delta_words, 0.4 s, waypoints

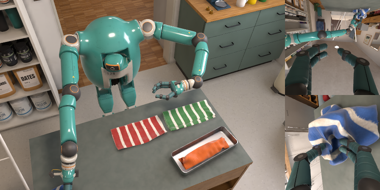R -354 1185 406, -9 77 -63, -26 59 76, 35, tips 0 -27 146, 12 26 147, -12 26 146. L 68 1004 885, -94 0 -33, 33 1 -94, 26, tips 0 22 145, 12 -21 146, -12 -21 146. Base. Camera 2101, -1 76 66, 100 1 0

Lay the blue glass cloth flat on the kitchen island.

R right 0 close 14t500508500i500492500m500492500 L right 0 close 1t500500500i500500500m500500500 B500500500
